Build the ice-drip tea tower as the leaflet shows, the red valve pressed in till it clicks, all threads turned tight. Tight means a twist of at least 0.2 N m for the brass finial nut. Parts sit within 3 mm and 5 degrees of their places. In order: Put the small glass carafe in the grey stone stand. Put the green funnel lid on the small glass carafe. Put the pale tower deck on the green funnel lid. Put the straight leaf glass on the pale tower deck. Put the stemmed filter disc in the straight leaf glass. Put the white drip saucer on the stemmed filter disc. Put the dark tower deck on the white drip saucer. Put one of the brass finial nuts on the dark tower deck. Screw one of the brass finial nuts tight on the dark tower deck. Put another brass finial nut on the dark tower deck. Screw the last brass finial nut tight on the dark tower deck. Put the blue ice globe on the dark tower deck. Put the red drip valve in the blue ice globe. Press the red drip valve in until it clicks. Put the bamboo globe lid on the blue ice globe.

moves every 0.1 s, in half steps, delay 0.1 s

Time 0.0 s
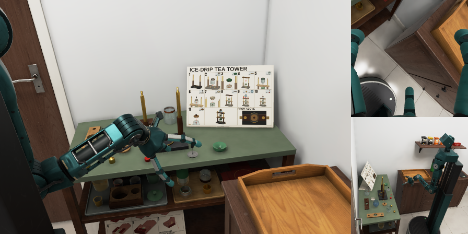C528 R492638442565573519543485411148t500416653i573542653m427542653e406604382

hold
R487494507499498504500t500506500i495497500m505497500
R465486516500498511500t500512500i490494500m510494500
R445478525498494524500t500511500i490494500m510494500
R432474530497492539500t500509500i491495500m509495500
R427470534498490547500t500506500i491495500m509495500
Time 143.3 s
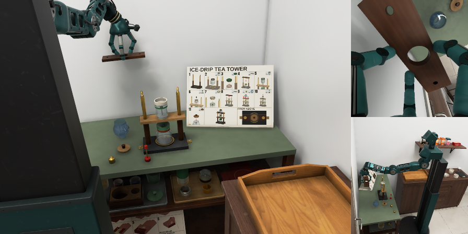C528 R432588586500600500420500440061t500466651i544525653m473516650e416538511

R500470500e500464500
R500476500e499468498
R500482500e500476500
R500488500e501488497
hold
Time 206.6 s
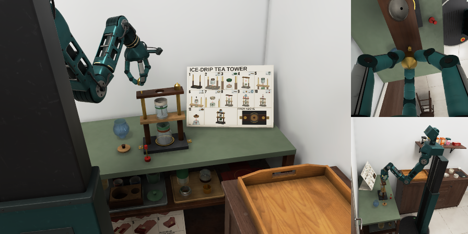C528 R456604530500600500438501422019t500482652i515509652m485509652e426582464

R498500501
hold
hold
hold
R501514497
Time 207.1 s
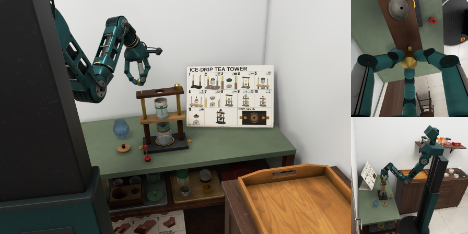C528 R456604530500600500438500421019t500482652i515509652m485509652e426582464

R501528497501500502500
R502530499
R502524499
R500518500
R500514500
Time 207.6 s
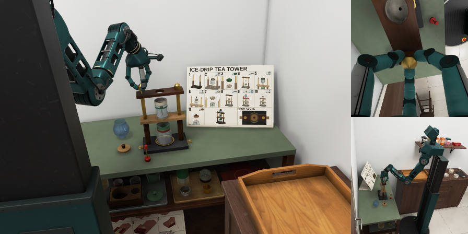C528 R456611530499600500438500421019t500482652i515509652m485509652e425583461

R500512500
R499510498
R500508500
hold
hold
R501502502500516500500
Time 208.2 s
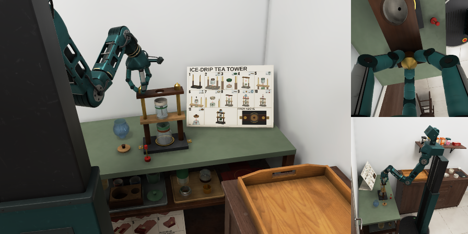C528 R456613530499600501438500421019t500482652i515509652m485509652e425584460

R499502503499536498500i482490491
R499502503499560498500
R499502503500580500500
R499502503500588500500
R499502503498590501500
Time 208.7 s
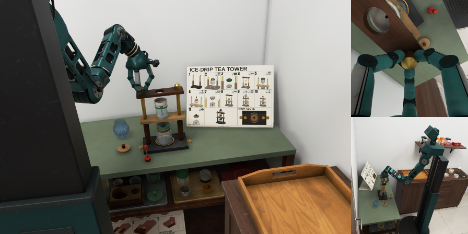C528 R456613530500600501405500468019t500482652i516509652m485509652e423581466

R501502502498590501500
R501502502500584500500
R501502502499554498500
hold
hold
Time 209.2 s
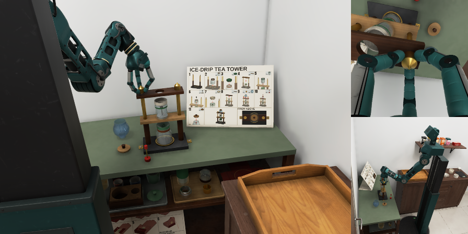C528 R456613530500600500403500524019t500482652i516509652m485509652e424577474

hold
R501502504t500507497i490495495m510494495
R501502504500498500500t500499500i499500500m501500500
R501502504500494500500i501500500m499500500
R501502504500484500500t500499500i501501500m498501500
R501504502500452500500t500498500i501501500m498501500
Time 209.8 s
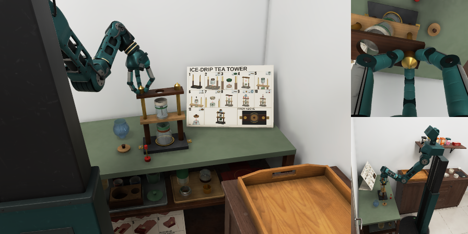C528 R456613530500600500402500518024t500480652i518510653m484509652e424577473

R500502500501416502500t500498500i501501500m497501500
R500500500500398500500t500497499i502501499m497502500
R500498500502396499500t500498500
R499500498502398499500t500499500
R502500499502404499500
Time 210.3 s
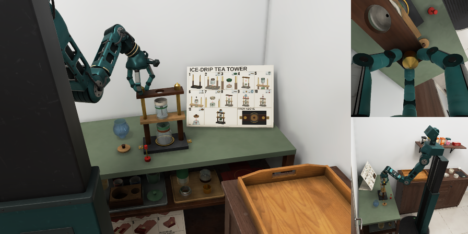C528 R456613530500600500424500435030t500477652i520512652m480511652e424583462

R503500501502440499500i501501500m499501500
Rt500499500
hold
hold
R499500496t500502500i498499500m502499500
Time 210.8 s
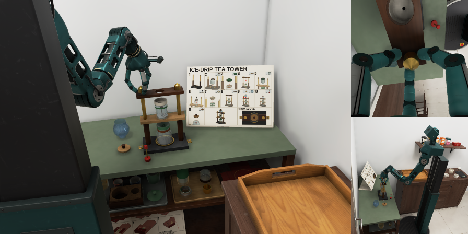C528 R456613531501600500444501417032t500476652i521512652m479512652e425584460

R499500496498502501500t500504500i497498500m504498500
R499500498498506501500
R500500500500510500500t500504500i497498500m504498500
R500500500500522500500t500504500i496498500m504498500
R500500500500538500500m501500500
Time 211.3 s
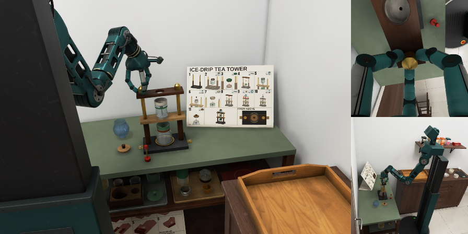C528 R456613530500600500434500425023t500481652i517510652m483510653e424583460

R500500500500562500500t500499500i496498500
R499500498500580500500t500504498i494496497m507496497
R497500499500588500500t500510495i488493493m514492492
R499500503500590500500t500516492i483490489m520488488
R499498503500590500500
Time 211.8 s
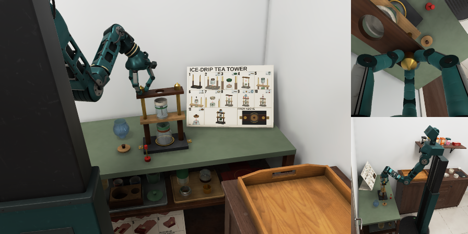C528 R456613530500600500401500484020t500482652i515509652m484509652e423580468

R499498503499584498500m519489489
R499498503499554498500t500514494
hold
hold
hold
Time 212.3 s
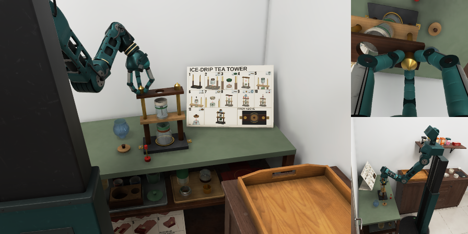C528 R456613530501600500403501524019t500482652i515509651m484509652e424577473

Rt500507497i492495496m510494495
R499498504501498502500t500500499i499500500m501500500
R499498504501494502500t500499500i501500500m499500500
R499498504500484500500t500499500i501501500m498501500
R499500503500450500500t500499500m498501500
R498500501498414501500t500498500i501501499m497502500
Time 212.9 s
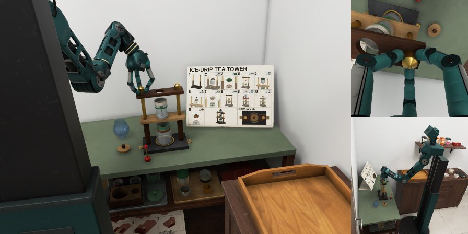C528 R456613531500600500400500506025t500479652i518511653m483510652e423578471

R499500498500400500500t500497500i502501499
R501500497500398500500i502501499
R501500497500398500500t500499500
R502500499502404499500m499501500
R503500501502440499500i501500501
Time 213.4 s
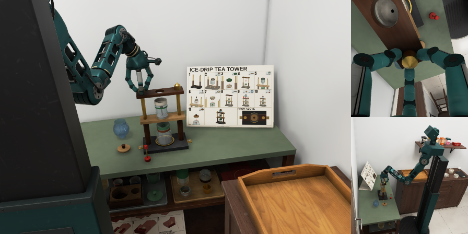C528 R456613530501600500441500419030t500477652i520512651m480512652e424583461

R500500500500478500500t500499500m499501500
R500500500i501501501
hold
Rt500503500i498499500m502499500
R499500498t500505500i496498500m504498500
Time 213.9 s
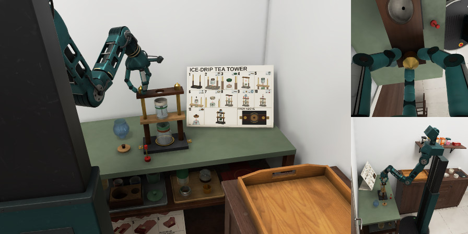C528 R456613531500600500444500417030t500477652i520512652m480512652e425583460

R499500498500502500500
R499500498500506500500t500505500i496498500m504498500
R499500498500510500500t500505500i496498500m504498500
R500500500500522500500t500502500i499500500m501500500
R500502500500538500500t500505497i493496496m507496496
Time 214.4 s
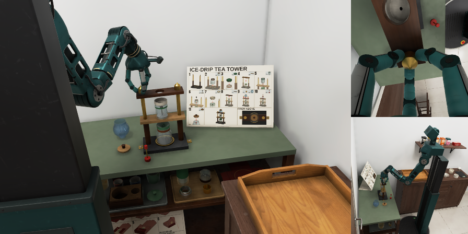C528 R456613530500600500437500423023t500482653i517510653m483510653e424583461

R500502500500562500500t500510494i486492492m514492492
R499500498500580500500t500515492i480489488m519489488
R499500498500588500500t500514493i482489489m518490490
R499498498500590500500
R497498499500592500500
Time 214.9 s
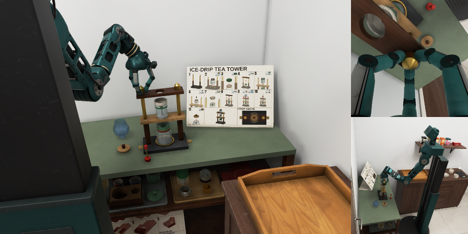C528 R456613530500600500400500492019t500483652i516509652m485509651e423580468

R497498499500584500500
R498498501500552500500
hold
hold
R497498499500500500500
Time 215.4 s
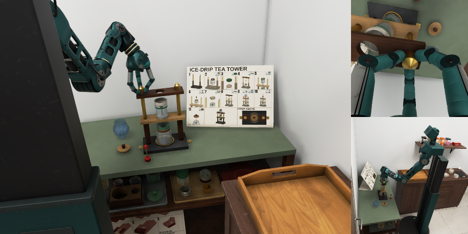C528 R456613530500600500403500524019t500483652i516509652m485509652e424577474

hold
Rt500510495i486492493m513493493
Rt500504499i495497498m504497498
R498498501500496500500t500499500i501500500m499500500
R498498501500492500500t500499500i501501500
R498500501500482500500t500498500i501501500m499501500
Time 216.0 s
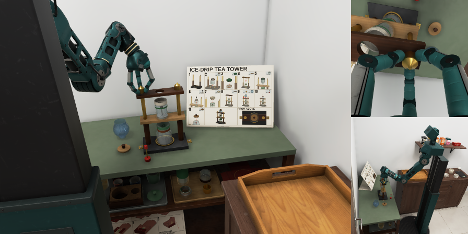C528 R456613530501600500403501523022t500481652i517510652m484509652e424577474

R497500499501450502500t500498499i502501499m498501499
R497500499499416503500t500497499i503502499m497502499
R499500498500400500500i502501500
R502500499502396499500m498501500
R502500499502396499500
